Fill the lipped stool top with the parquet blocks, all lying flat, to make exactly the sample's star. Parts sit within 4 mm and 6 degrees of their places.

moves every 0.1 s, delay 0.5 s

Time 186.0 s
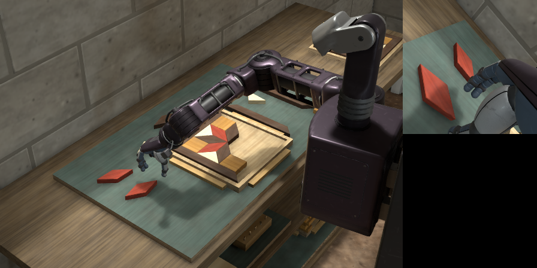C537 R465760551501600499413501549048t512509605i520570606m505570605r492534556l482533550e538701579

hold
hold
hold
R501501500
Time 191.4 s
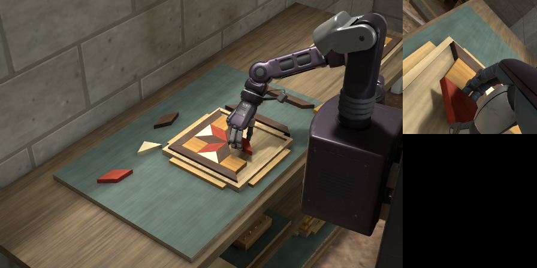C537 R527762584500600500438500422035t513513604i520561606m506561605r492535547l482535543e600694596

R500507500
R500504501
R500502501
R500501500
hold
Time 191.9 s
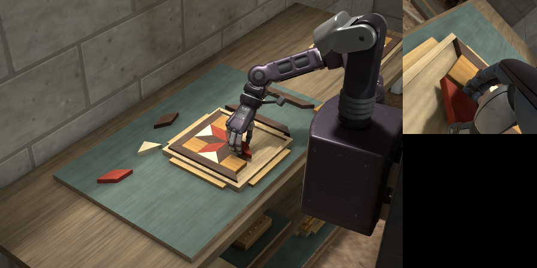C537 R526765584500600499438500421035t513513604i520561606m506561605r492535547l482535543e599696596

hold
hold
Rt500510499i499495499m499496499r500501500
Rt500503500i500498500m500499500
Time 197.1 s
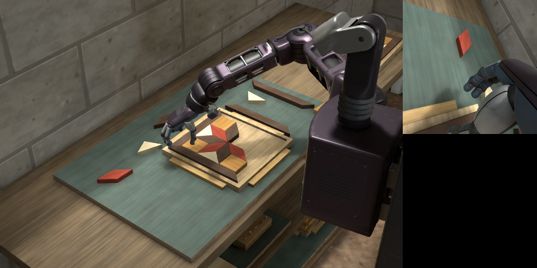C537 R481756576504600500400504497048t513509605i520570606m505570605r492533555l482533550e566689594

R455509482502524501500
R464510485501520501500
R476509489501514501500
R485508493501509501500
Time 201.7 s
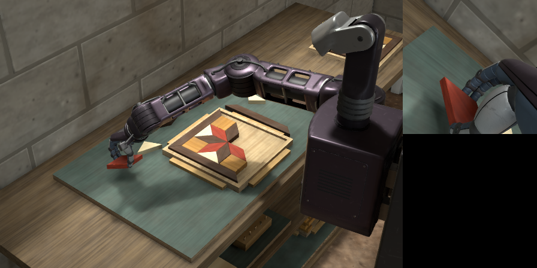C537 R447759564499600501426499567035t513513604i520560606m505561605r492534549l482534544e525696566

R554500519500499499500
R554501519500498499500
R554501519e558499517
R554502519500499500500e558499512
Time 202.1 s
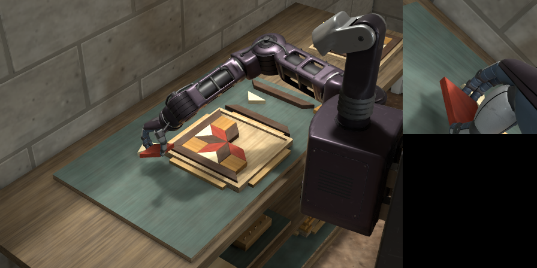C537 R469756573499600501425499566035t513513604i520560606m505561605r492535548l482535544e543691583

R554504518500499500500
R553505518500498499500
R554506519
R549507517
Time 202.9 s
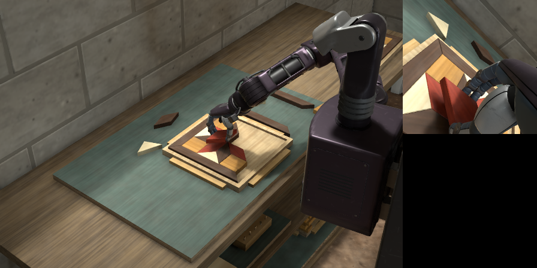C537 R513758590499600501422499563035t513513604i520560606m505561605r491535547l482535543e589690597

R505503501
hold
Rt502513498r500501500
R500499498
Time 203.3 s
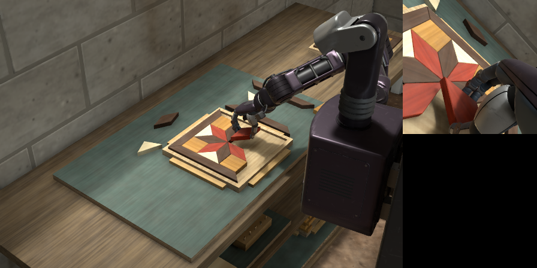C537 R530761596499600501421499562035t513513604i520560606m505561605r491535547l482535543e611692593

R499502498500501500500
R498508499500502500500
R498512500500502500500
R499512499
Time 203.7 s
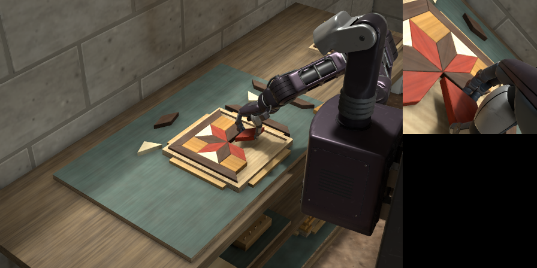C537 R531762597500600500421500562035t513513604i520560606m505561605r491535547l482535543e612693593

R500509498
R499505497
R499503497
R499502497
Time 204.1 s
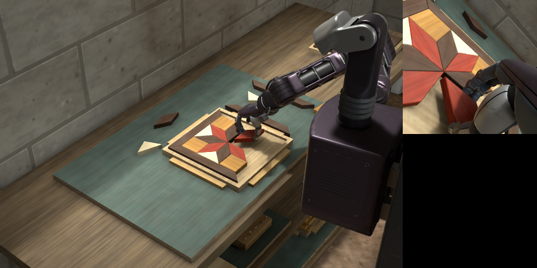C537 R531765597500600500423500563035t513513605i520560606m505561605r491536547l482535543e610693594

hold
hold
Rt501510499i499495499m500496499
Rt500503500i500498500m500499500
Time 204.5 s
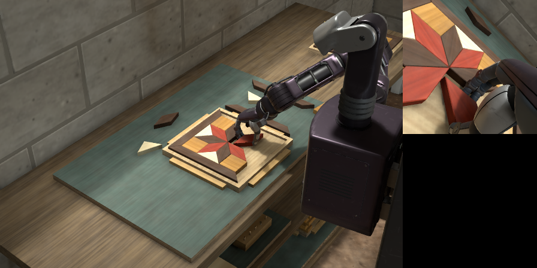C537 R530767597500600500423500563035t513513605i520560606m505561605r491536547l482535543e608694594

Rt500499500i500501500m500501500
Rt500497500i500503500m500503500
Rt500495500i500505500m500506500
Rm500505500
Rt500499500m500505500
Rt500501500m500504500
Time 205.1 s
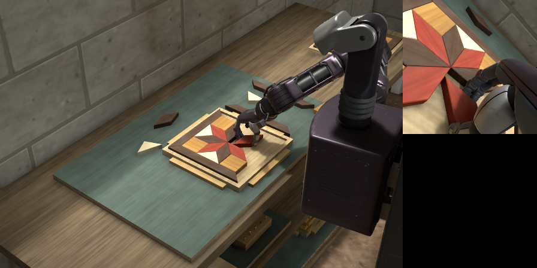C537 R530768597500600500423500563036t513512605i520561606m505561605r491536547l482535543e608694594

R500499499t500502500
R500494499m500504501
R502488498499500500500
R513489491498499498500i500503500m500502500r500499502l500499502
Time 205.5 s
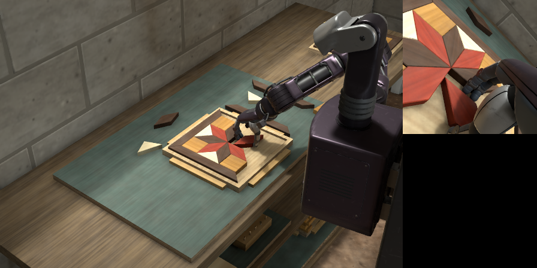C537 R530768596500600500423500563045t513508605i520566606m505565605r491536547l482535543e608694594

R524494483497499496500t500501500r500499503
R530499480497499495500t499501500m500499500r500497504l501498505
R528502481496498496500m500499500r500499505l500499502
R518507487l501498503
R506510495r500500503l501499502
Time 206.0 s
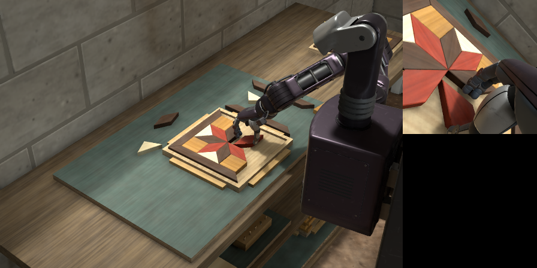C537 R531764596500600500423500563045t513509605i520566606m505568606r491536547l482535543e612693593

R495508502500500499500i499499500l501499502
R491503505r500500502
R490501506l500500501
R491501506m500503501
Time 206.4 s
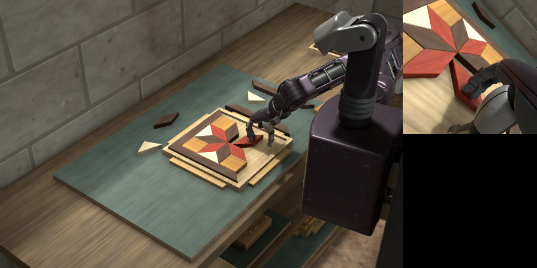C537 R542764589506600495421508561045t513510605i520568606m505568605r491534552l482533547e620693590

R494501504m500504501
R496501502
Rm500505501
Rm501506501
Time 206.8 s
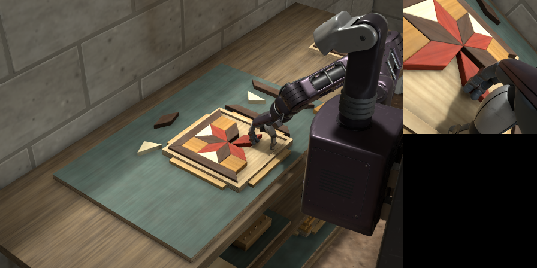C537 R541766590507600495421508561044t513510605i520568606m505565605r492534554l482532549e618693591

R502501498m501507501
R504500496m501508501
R504495495
R502490496m500505500
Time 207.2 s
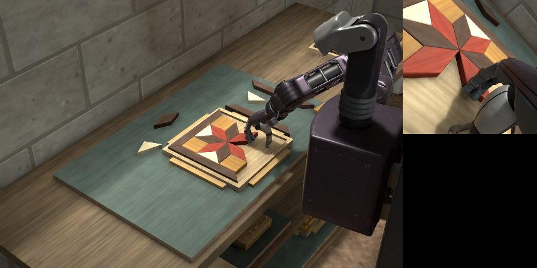C537 R539766592507600495422508561043t512510605i519568606m505565605r492534555l482532549e615693592

R501491497m500499500
R501496498m500496500
Rl500500501
hold
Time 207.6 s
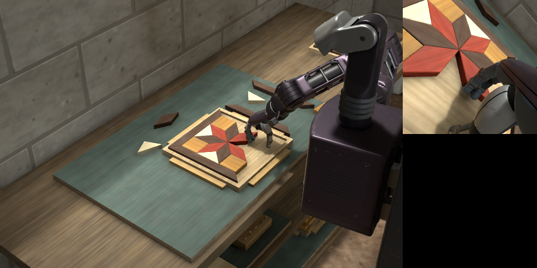C537 R540766592507600495422508561046t512510605i519567606m506569606r492534555l482532549e617693591

hold
hold
hold
R499500498
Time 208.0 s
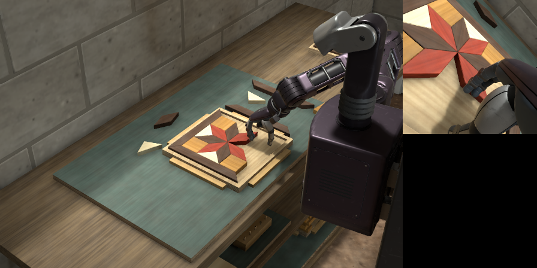C537 R540763591507600494422509561046t512510605i519567606m506570606r492534555l482532549e618693591

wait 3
R489494504500499500500t500499500i500502500m500501500
R476489511501497501500
R462487518501496501500
R454488523501495501500
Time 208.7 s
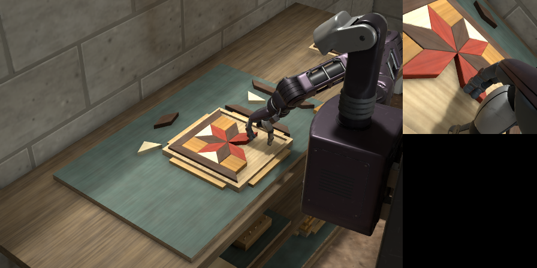C537 R540763591507600494421509561045t512510605i519567606m506568606r492534555l482532550e617693591

R450491525501495502500
R449494525502495502500
R449496525502495502500
R450498525502494502500
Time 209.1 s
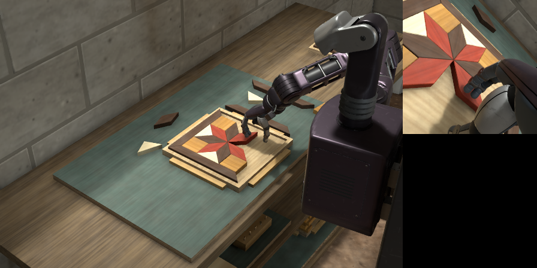C537 R535761593506600495420508560046t512510605i519569606m506569606r492534555l482532550e614693592

R449500525502494502500
R449503526502495502500e443490496
R449505526501495503500e439495491
R450504527502495503500e440508486
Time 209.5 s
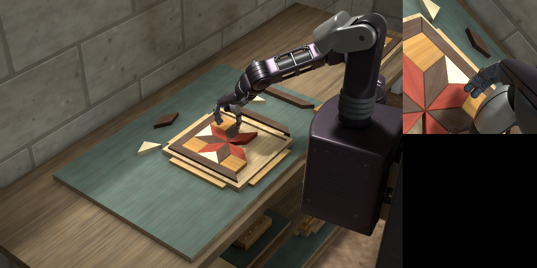C537 R512757605505600497415506553047t512509605i519569606m506569606r492534555l482532550e592692597

R457508522502495502500
R465509518502496502500
R477509511
R487509505501499501500
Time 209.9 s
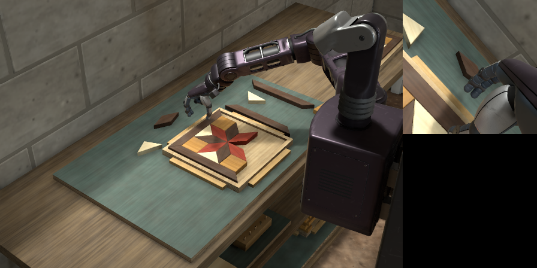C537 R493758615504600498412504547047t512509605i519569606m506569606r492534555l482532550e576691596

R495506501
R500502499
hold
hold
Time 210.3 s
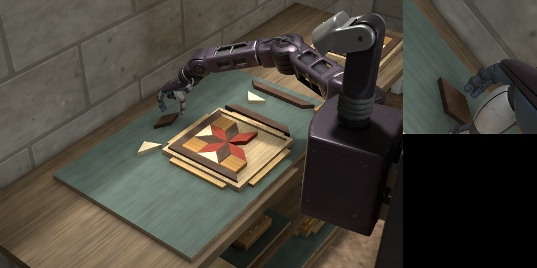C537 R474760625501600499409501541047t512509605i519569606m506569606r492534555l482532550e554696589

R503508496501499500500
R503515495
R503516495
R502512496
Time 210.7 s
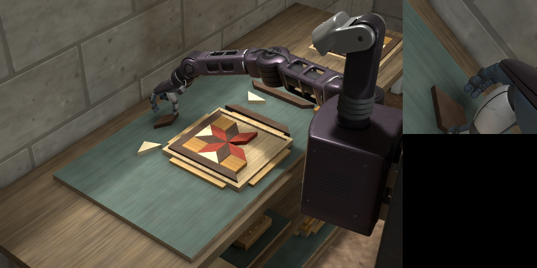C537 R469763627500600500408500540047t512509605i519569606m506569606r492534555l482532550e547701585

R503509496
R503505496
R502502496
hold
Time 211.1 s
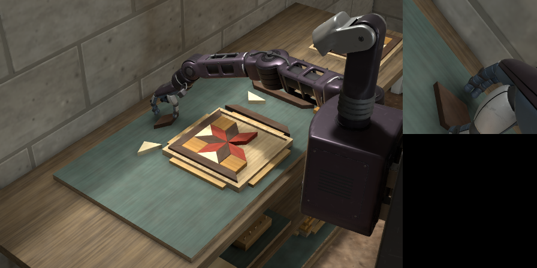C537 R469767627500600500408500539047t512509605i519569606m506569606r492534555l482532550e546704584

hold
hold
hold
hold
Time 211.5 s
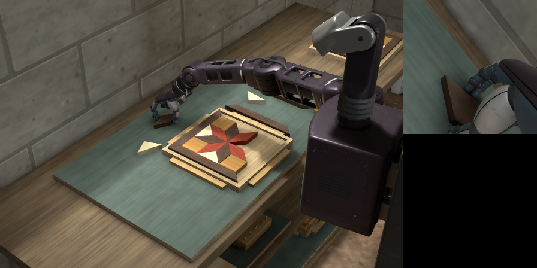C537 R470771627500600500408500539047t512509605i519569606m506569606r492534555l482532550e545707582

R503497496t500505500i500490500m500494500
hold
Ri500495499m500494499
Rt500500499i500497499
Rt501505499i500496499m500498499l500500499
Rt501510499i500493499m499497499r500500498l501500498
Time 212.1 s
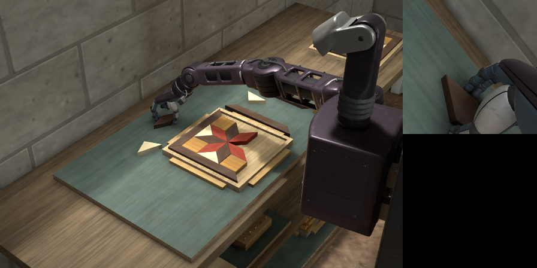C537 R469771627500600500408500539047t512510605i519569606m506569606r492534555l482532550e544707582

Rt501513498i500493499m499495499
R502497496r500500497l501501498
R502494496t501513498i499492499m500494499l501500498
R503488496500500499500r500500498l501500498
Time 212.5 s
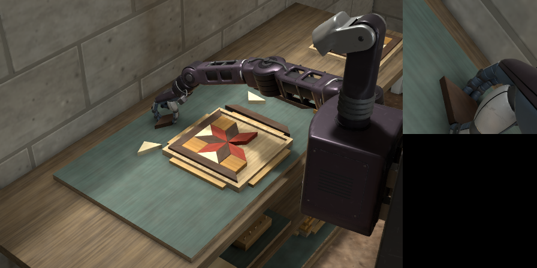C537 R470771627500600500408500539037t512512604i520561605m506563605r492534555l482532550e544707582

R503479496t501512498r500500498l500500498
R504473495500499500500
R509477492500494500500r500500498l500500498
R517485488500487500500
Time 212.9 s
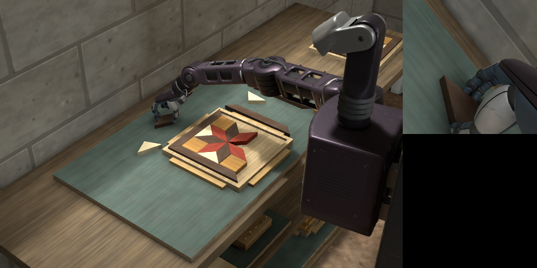C537 R469770627500600500408500539035t513514604i520561606m505562605r492534553l483533548e545706582

R525490483500478500500r500500498l500501498e532494515
R532492479500472500500
R534493478499470500500
R535494477499469500500r500501499l500501499
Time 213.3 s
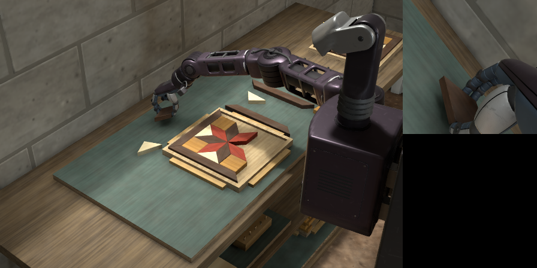C537 R470762627500600500407500538035t513514604i520561606m505562605r492534551l482533546e547702585

R534495478499469500500
R534497478500468500500
R533498478500469500500
R533499478499469500500r500501499l500501500e514502502
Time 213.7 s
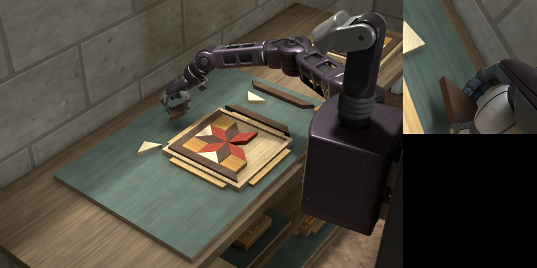C537 R481758620501600501400500506035t513514604i520561606m505562605r492534549l482534544e560698592

R534499478499469499500e511500502
R534500478499468499500e510500501
R534501478499469500500
R533502478499469500500
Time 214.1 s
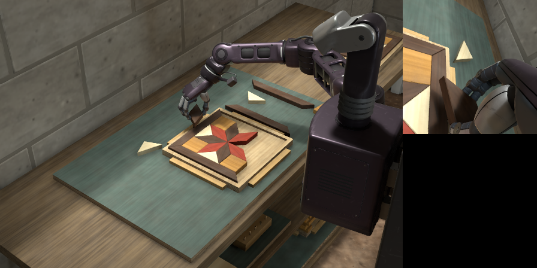C537 R494757612500600501407500463035t513514604i520561606m505562605r492534548l482535543e573699595

R534503478500469499500
R534504478500468499500e508498500
R534504478499468499500e505492501
R533505479499470500500e506490501
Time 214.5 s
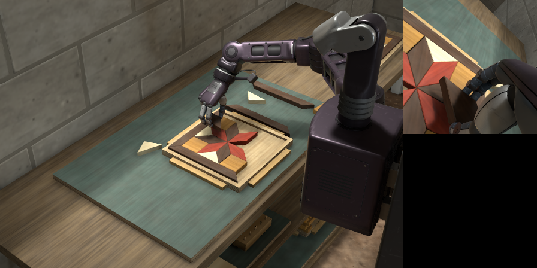C537 R508756604500600500432500426035t513514604i520561606m505562605r492535547l482535543e581699596

R528505482499474500500e503491501
R524506485500478499500e500491501
R517505488500484499500e500494500
R511504492500490500500e500497500
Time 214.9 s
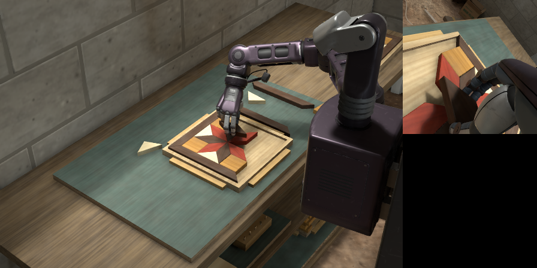C537 R522758596500600501471501404035t513514604i520561606m505562605r492535547l482535543e586698597

R506503495e499500500
R502501497500498499500e497500500
hold
R500500499500500500500
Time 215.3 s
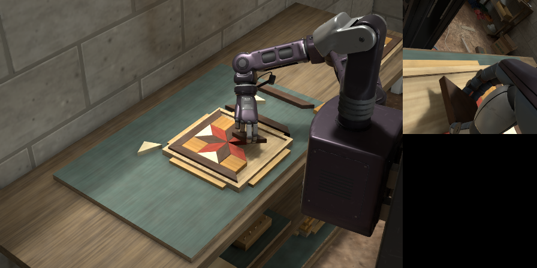C537 R533760590500600501506500400035t513514604i520561606m505562605r492535547l482535543e589694597

hold
hold
R499506498500502500500
R498512498500503500500e493501500
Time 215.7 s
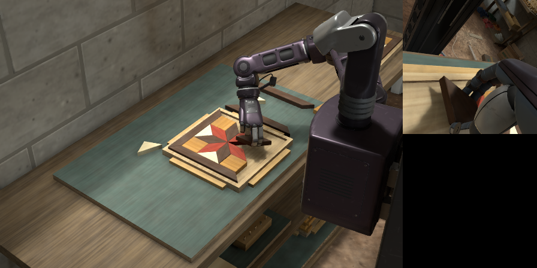C537 R535761588501600500512500401035t513514604i520561606m505562605r492535547l482535543e588693597

R498514498e492501500
R499511499e493502500
R501508499
R501504499
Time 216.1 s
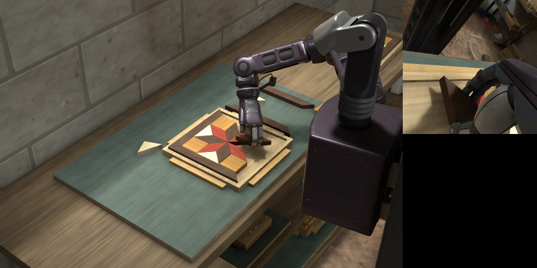C537 R535761588500600500512500401035t513514604i520561606m505562605r492535547l482535543e589693597

R501502498
R500501498
hold
hold
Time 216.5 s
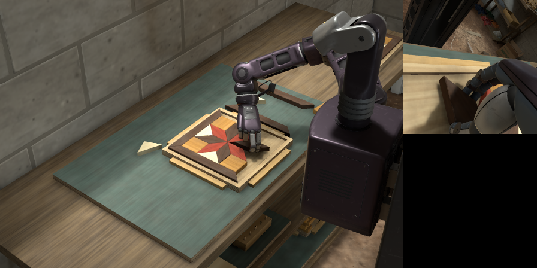C537 R534767588500600500510500400035t513514604i520561606m505562605r492535547l482535543e586693597

hold
Rt500506499i499496499m500497499
Rt499500500i500499500m500499500
Rt500498500i500502500m500502500
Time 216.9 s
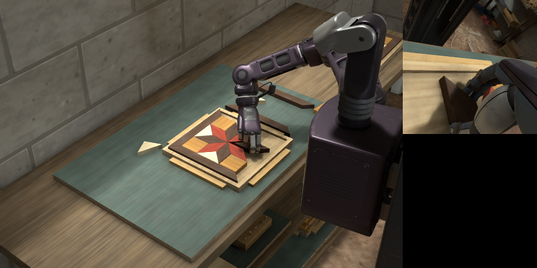C537 R534768588500600500510500400035t513514604i520561606m505562605r492535547l482535543e586694597

Rt500496500i500505500m500505500
Ri500505500m500505500
Ri500506500m500504500r500500501l500500501
Rt500501500r500499503l500498502
Rl501497503
R501496498m500501500r500499506l500499503
R501490498i500500499l500500502
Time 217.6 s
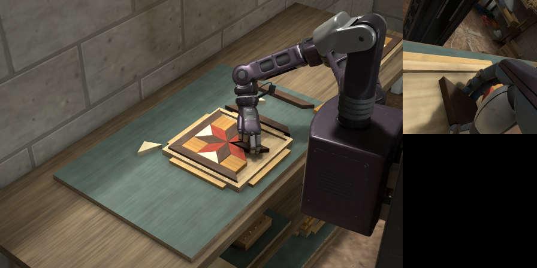C537 R534768588500600500510500400041t512510604i520564606m505565605r492535547l482535543e586694597

R504487497501510500500l500500501
R509491496501527500500r500500502l500500501
R515496495502540500500l500500501
R516499494502544500500l500500501
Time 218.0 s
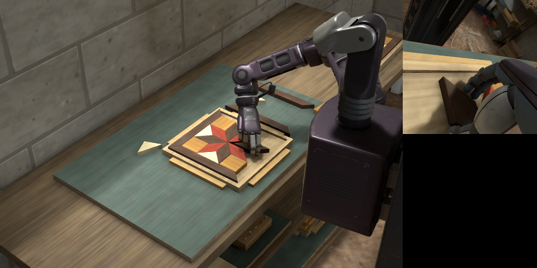C537 R534768588500600500510500400045t512510604i520569606m505567605r492534550l482533545e586693597

R515499493502544500500l501499503
R515500493501545499500
R515500494501544498500
R516500494501545498500
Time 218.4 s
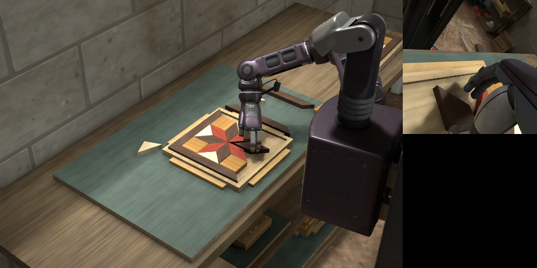C537 R537764588501600501484501401045t512511604i520568605m505568605r492534555l482533547e599692596

R515499494501545498500
R515499493500545498500e530501481
R515500493500545498500e525502483
R515502494500545498500e520505485
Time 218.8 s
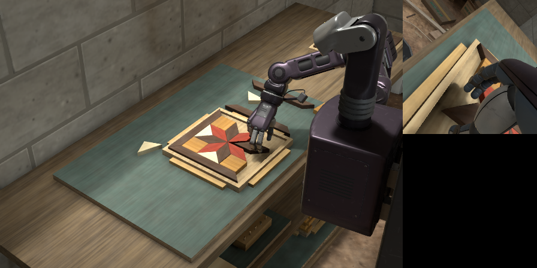C537 R542764586502600503434504425045t512511604i520568605m505568605r492534555l482533550e614693592

R511505496500536499500
R504509498500519500500
R498509499
R493505501
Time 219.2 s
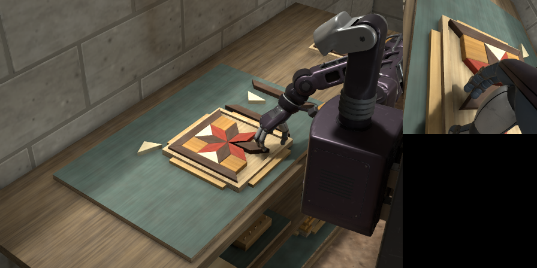C537 R550763584507600501401507487045t512511604i520568605m505568605r492534555l482532550e632693583

R491501501
R491500501
R493500501
R493500500
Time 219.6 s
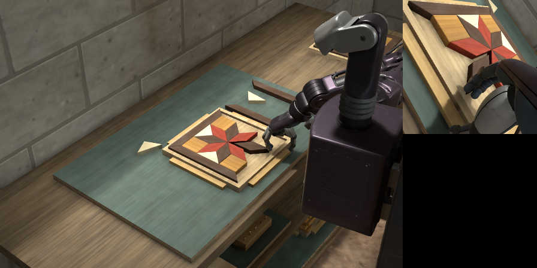C537 R553766583508600497404509527045t512511604i520568605m505568605r492534555l482532550e634695582

R493500500
R494500500
hold
hold
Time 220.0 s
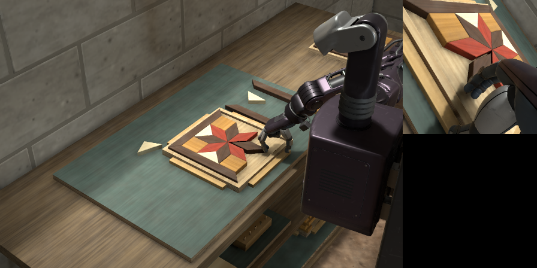C537 R550767584508600497404509527045t512511604i520568605m505568605r492534555l482532550e630694584

R501500498i500500501
R504500497
R506497496m500502500
R506491496m500501500
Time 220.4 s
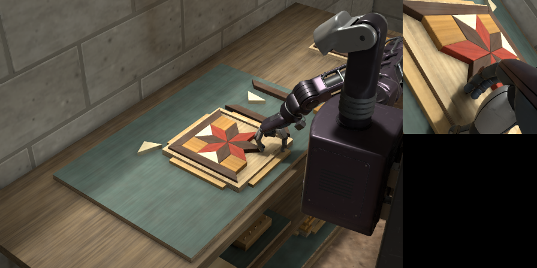C537 R547767585508600497404509527044t512511604i520568605m505567605r492534555l482532550e628694586

R503490497
R501494498m500499500
hold
hold
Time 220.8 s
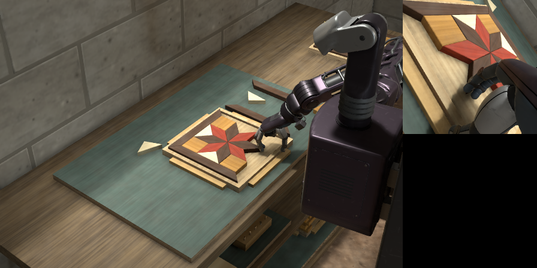C537 R548766585508600497404509527045t512511604i520568606m505568605r492534555l482532550e628694585

hold
R487495500501503500500t500501500
R472489502501507501500i500499499
R456487504501511501500
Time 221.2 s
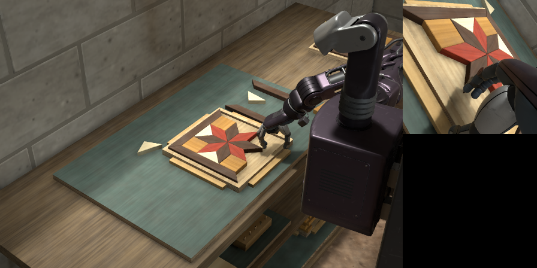C537 R549763584508600497404509527045t512511604i520568606m505568605r492534555l482532550e631694584

R448489504500513501500
R442491505501514502500
R442493505501515502500
R442494505502515502500
R443497504502514501500
